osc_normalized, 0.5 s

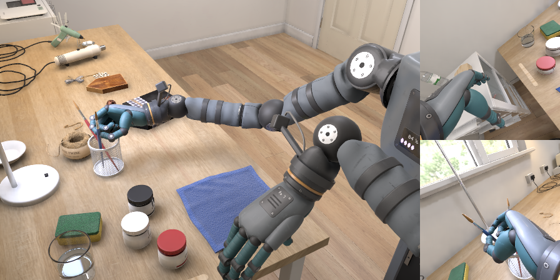R 578 -537 891, 85 40 -34, 49 -84 24, 0, tips 18 35 107, 19 55 109, 7 44 68, -10 41 60, -21 40 55. L 453 -14 951, 0 0 -100, -100 0 0, 96, tips 15 12 123, 21 -106 124, 4 -106 125, -13 -107 122, -28 -104 102. Camera 704 303 1457, -38 -72 -58, -88 47 0

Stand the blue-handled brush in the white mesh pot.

[0.000, 0.002, -0.002, 0.000, 0.000, 0.000, 0.82, -0.001, -0.048, 0.000, -0.007, 0.059, -0.004, 0.000, 0.000, 0.012, 0.001, 0.000, 0.014, -0.003, 0.000, 0.011, 0.000, 0.000, 0.000, 0.000, 0.000, 0.000, -1.00, 0.000, 0.000, 0.000, 0.000, 0.000, 0.000, 0.000, 0.000, 0.000, 0.000, 0.000, 0.000, 0.000, 0.000, 0.000]
